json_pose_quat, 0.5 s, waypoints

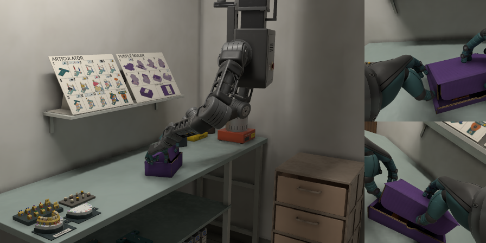R 409 74 116, 15 8 -99, 99 7 15, 59, tips 15 6 124, 23 79 125, 6 82 125, -10 41 61. L 412 203 84, 4 -42 -91, -98 -17 4, 52, tips 21 -14 124, 25 -81 125, 6 -80 125, -10 -40 65. Base. Camera -300 1972 671, 31 -93 -20, -95 -32 0
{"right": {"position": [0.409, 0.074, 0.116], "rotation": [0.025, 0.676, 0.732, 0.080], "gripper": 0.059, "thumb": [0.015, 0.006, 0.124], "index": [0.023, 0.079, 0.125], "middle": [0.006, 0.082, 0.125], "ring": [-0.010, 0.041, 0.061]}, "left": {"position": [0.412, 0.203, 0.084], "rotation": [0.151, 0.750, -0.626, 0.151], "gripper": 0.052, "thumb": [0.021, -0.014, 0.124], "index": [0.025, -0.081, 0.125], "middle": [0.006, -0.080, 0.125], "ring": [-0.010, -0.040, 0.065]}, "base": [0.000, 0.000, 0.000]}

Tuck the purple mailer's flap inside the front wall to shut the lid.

{"right": {"position": [0.407, 0.071, 0.105], "rotation": [0.042, 0.673, 0.732, 0.099], "gripper": 0.045, "thumb": [0.015, 0.011, 0.124], "index": [0.023, 0.080, 0.125], "middle": [0.006, 0.081, 0.125], "ring": [-0.010, 0.042, 0.060]}, "left": {"position": [0.406, 0.200, 0.069], "rotation": [0.147, 0.754, -0.625, 0.142], "gripper": 0.050, "thumb": [0.015, -0.014, 0.125], "index": [0.024, -0.080, 0.126], "middle": [0.006, -0.079, 0.126]}}
